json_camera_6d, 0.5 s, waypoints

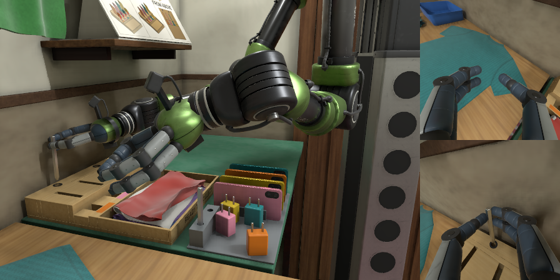R -365 9 768, -94 29 -18, -25 -24 94, 5, tips 0 -12 145, 12 10 146, -12 11 147. L -132 44 438, -77 58 -25, -45 -22 87, 30, tips 0 24 146, 12 -23 147, -12 -23 147. Base. Camera 350, -1 -97 -25
{"right": {"position": [-0.365, 0.009, 0.768], "rotation": [-0.226, -0.929, -0.293, -0.251, -0.235, 0.939], "gripper": 0.005, "thumb": [0.000, -0.012, 0.145], "index": [0.012, 0.010, 0.146], "middle": [-0.012, 0.011, 0.147]}, "left": {"position": [-0.132, 0.044, 0.438], "rotation": [-0.450, -0.781, -0.432, -0.446, -0.222, 0.867], "gripper": 0.030, "thumb": [0.000, 0.024, 0.146], "index": [0.012, -0.023, 0.147], "middle": [-0.012, -0.023, 0.147]}, "base": [0.000, 0.000, 0.000]}

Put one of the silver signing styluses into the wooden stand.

{"right": {"position": [-0.364, 0.024, 0.772], "rotation": [-0.227, -0.929, -0.293, -0.250, -0.236, 0.939], "gripper": 0.000, "thumb": [0.000, -0.003, 0.142], "index": [0.012, 0.003, 0.143], "middle": [-0.012, 0.003, 0.144]}, "left": {"position": [-0.132, 0.044, 0.438], "rotation": [-0.450, -0.782, -0.432, -0.446, -0.222, 0.867], "gripper": 0.030, "thumb": [0.000, 0.023, 0.146], "index": [0.012, -0.022, 0.146], "middle": [-0.012, -0.022, 0.147]}, "base": [0.000, 0.000, 0.000]}
